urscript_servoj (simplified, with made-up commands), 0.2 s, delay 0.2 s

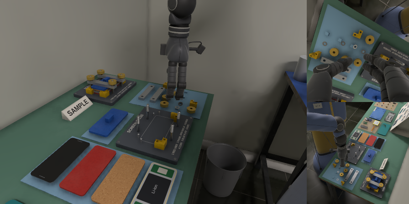R joints 117 22 -116 123 -63 13 36, 593 -14 863, -1 2 -100, -89 45 2, 29, tips 0 -27 176, 15 25 178, -15 25 178. Torso joints 562. Camera 114 341 1157, 75 -44 -50, -49 -87 4
servoj([2.0448, 0.3760, -2.0243, 2.1530, -1.0932, 0.2329, 0.6288])
rq_move(207)
set_thumb([0.000, -0.027, 0.176])
set_index([0.015, 0.025, 0.178])
set_middle([-0.015, 0.025, 0.178])
set_torso([0.562])

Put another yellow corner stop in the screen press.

servoj([2.0770, 0.3733, -2.1073, 2.0728, -1.0512, 0.2670, -0.1533])
set_index([0.015, 0.024, 0.178])
set_middle([-0.015, 0.024, 0.178])
